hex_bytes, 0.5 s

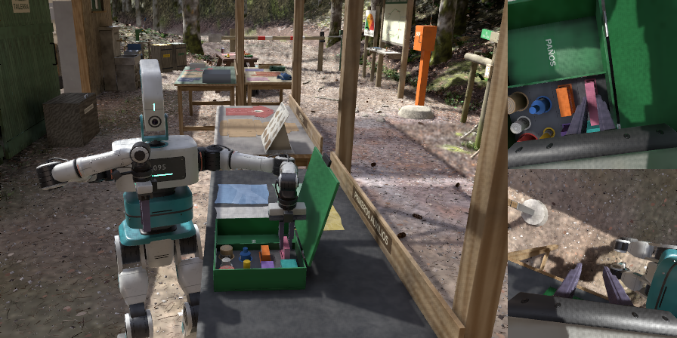R -367 706 1448, -1 100 0, -33 0 94, 51. L 120 818 1513, 0 99 10, 100 0 5, 19. Base. Camera 903, 0 33 94, 100 -1 0

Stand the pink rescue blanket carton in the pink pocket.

8008008008008008009957EF80689C800800800DE5800800800
